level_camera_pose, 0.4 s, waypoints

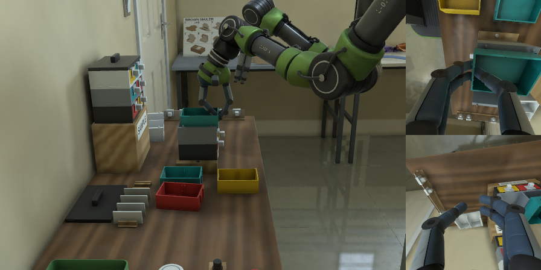R 112 326 1408, -24 97 1, -7 0 -100, 22, tips 0 -20 145, 12 19 146, -12 19 146. L 32 381 1196, 7 100 0, -99 7 8, 0, tips 0 7 144, 12 -7 146, -12 -7 146. Base. Camera 542, -1 35 94, 100 3 0
R528581602476597501493500400022t500500500i500500500m500500500 L508595549507600500401507508000t500500500i500500500m500500500 B500500500

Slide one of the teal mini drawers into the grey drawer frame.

R528581602475597501493499400021 L508596549507600499401507508000t500473482i500524486m500524486
